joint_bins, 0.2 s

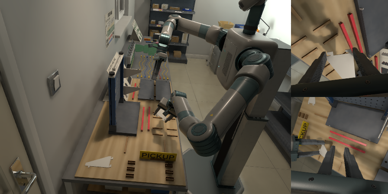R joints 96 45 -102 128 -100 55 73, 521 -86 299, 17 43 -89, 25 -89 -38, 25. L joints 56 48 -90 131 42 -58 -21, 455 87 119, 25 -45 -85, 89 -25 39, 73. Torso joints 779. Base. Camera 550 1064 861, 1 -85 -53, -100 -6 7

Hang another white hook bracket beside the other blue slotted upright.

120 127 128 123 147 118 108 51 129 131 126 118 127 163 107 126 129 128 128 128
